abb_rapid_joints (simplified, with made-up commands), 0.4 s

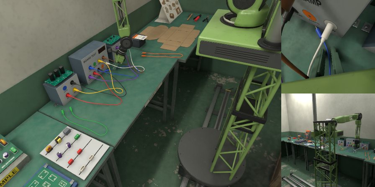R joints 8 78 108 -41 -34 -9, 827 -22 3, 38 32 -87, 65 -76 1, 19. Torso joints 979. Base. Camera 35 919 790, 39 -65 -65, -88 -48 -5
MoveAbsJ [8.3,78.3,107.9,-41.2,-34.2,-8.8], v10, fine, tool0;
g_MoveTo 18.6;
Set_torso [979.5];
Set_base [0.0,0.0,0.0];

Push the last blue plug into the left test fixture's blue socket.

MoveAbsJ [8.3,78.4,107.7,-41.2,-34.1,-8.7], v10, fine, tool0;
g_MoveTo 1.9;
